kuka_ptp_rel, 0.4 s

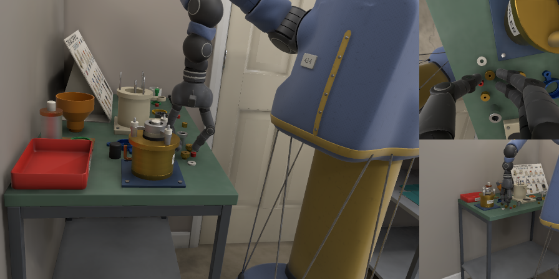R joints 123 24 -127 134 -54 8 -135, 535 -82 49, 0 0 -100, 84 -54 0, 28, tips 0 -26 176, 15 23 178, -15 25 178. Torso joints 625. Camera 1015 742 400, -53 -78 -33, -85 52 13

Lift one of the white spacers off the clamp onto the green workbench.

PTP_REL {A1 0.30, A2 0.15, A3 0.19, A4 0.04, A5 -0.14, A6 0.41, A7 -0.02}
GRIP(28.5)
